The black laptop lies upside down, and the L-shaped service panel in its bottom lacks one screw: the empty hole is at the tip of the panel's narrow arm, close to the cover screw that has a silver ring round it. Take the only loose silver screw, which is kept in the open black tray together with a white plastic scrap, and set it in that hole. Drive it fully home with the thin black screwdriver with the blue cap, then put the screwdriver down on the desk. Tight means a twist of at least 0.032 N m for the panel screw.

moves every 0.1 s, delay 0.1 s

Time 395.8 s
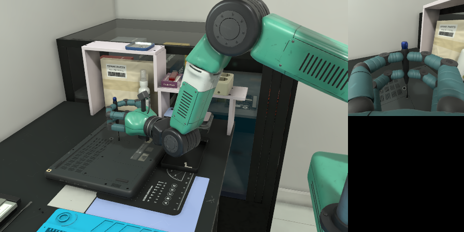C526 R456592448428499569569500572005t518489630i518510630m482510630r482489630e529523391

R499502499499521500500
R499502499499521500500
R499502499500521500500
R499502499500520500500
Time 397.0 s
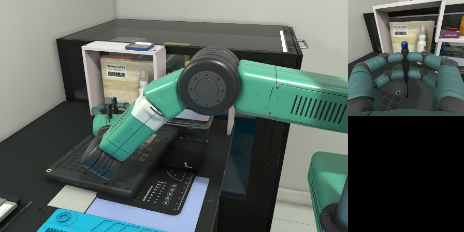C526 R457592449500500600600500501005t518489630i518510630m482510630r482489630e516546372

R499502501500514500500
R500502500500509500500
hold
hold
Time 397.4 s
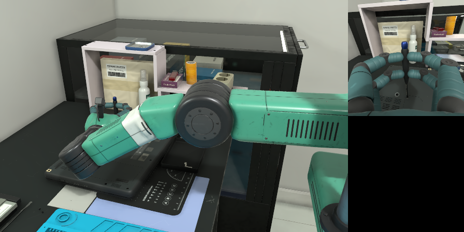C526 R458592449513500599599500487005t518489630i518510630m482510630r482489630e515558371

hold
R500499501
R500495501500499500500
R500493501500494500500
R501493500500488500500
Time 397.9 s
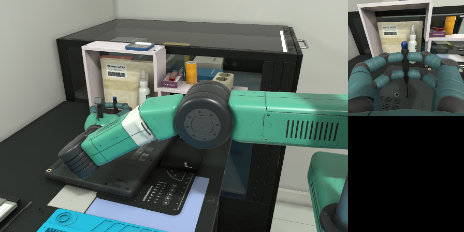C526 R458591449512500599599500488005t518489630i518510630m482510630r482489630e515554371

R502495500500481500500
R501497500500476500500
R501498501500473500500
R502499501500471500500
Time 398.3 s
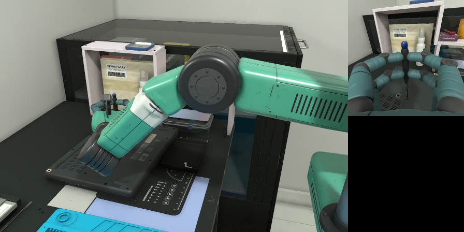C526 R457589449485499599599500515005t518489630i518510630m482510630r482489630e519534374

R502499501499469500500
R502498500499467500500
R502498500500467500500
R501500500500467499500
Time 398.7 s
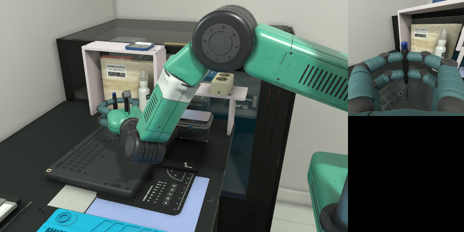C526 R457588448447500585585500553005t518489630i518509630m482510630r482489630e526522384

R501501501500467499500
R501500501500466500500
R501500502500466500500
R500500502500466500500
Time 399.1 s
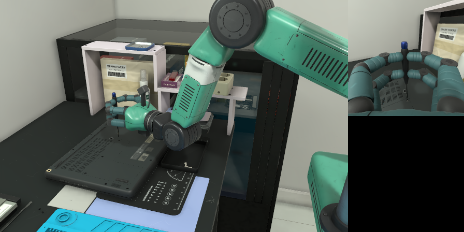C526 R456588448416500554554500584005t518489630i518509630m482510630r482489630e536519400

R500499502501467501500
R501500502501467501500
R501500502501469500500
R501500502501475500500
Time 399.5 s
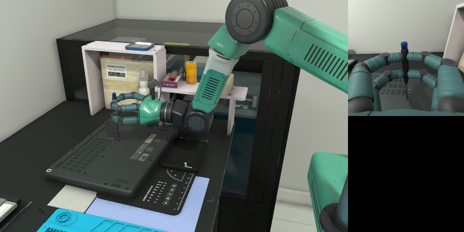C526 R456588447401500514514501599005t518489630i518509630m482510630r482488630e546523414

R500500501500484500500
R500500501500492500500
hold
hold
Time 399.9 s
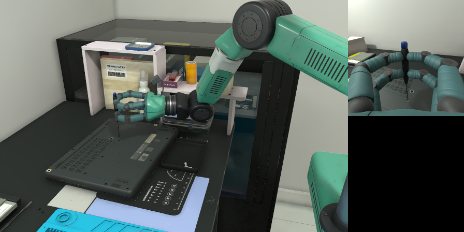C526 R456588447400500495495501600005t518489630i518509630m482510630r482488630e548526418

R499500500
hold
hold
R500504500
R500508500
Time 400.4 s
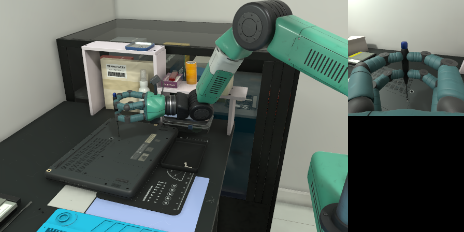C526 R456588447400500494494500600005t518489630i518509630m482510630r482488630e548526418

R500509500
R499507500
R500505500
R500504500
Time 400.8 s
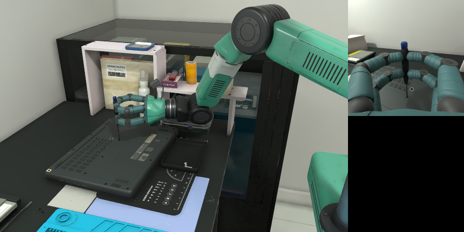C526 R456592447400500494494500600005t518489630i518509630m482510630r482488630e547529418

R501502500500505500500
R501502500500510500500
R500502499500515500500
R500502499500517500500
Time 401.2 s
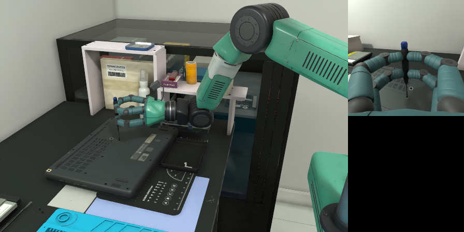C526 R456592447400499505505500600005t518489630i518509630m482510629r482488630e546527416

R500502499500519500500
R500502499500520499500
R500502499500521499500
R500502499500521499500
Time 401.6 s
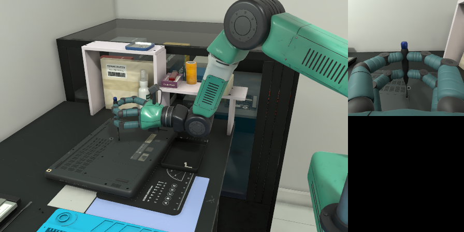C526 R456592447405500530530500595005t518489630i518509630m482510630r482488630e540523408

R499502499500521500500
R499502499500521500500
R500502498500521500500
R500502499500521499500
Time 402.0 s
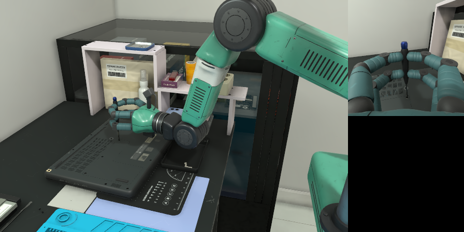C526 R456592448416500554554500584005t518489630i518509630m482510629r482488630e533522398

R499502499500521499500
R499502499500521500500i499481484m499480484r499520487
R499502498500521500500
R500502499500520500500
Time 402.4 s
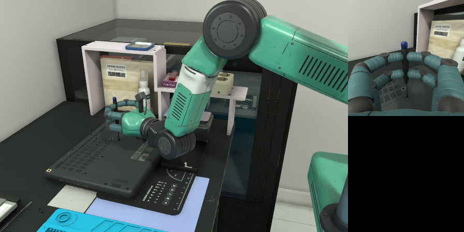C526 R456592448434499575575500566005t518489630i518509630m482510629r482489630e527524388

R499502499500520500500
R499502499500521500500
R499502499499521500500
R499502499499521500500
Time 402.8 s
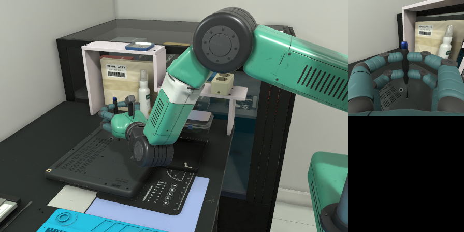C526 R457592448456500590590500544005t518489630i518509630m482510630r482489630e522528379

R500502500500520500500
R499502499500520500500
R499502499500520500500
R499502500500520500500
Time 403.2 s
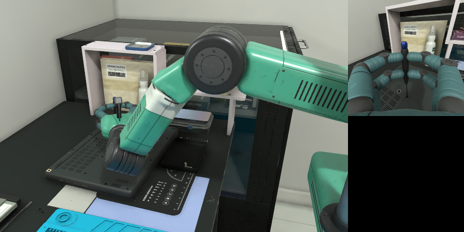C526 R457592449481500598598500519005t518489630i518509630m482510629r482489630e518536374

R499502500500520500500
R500502500500519500500
R500502500499517500500
R500502501499514500500
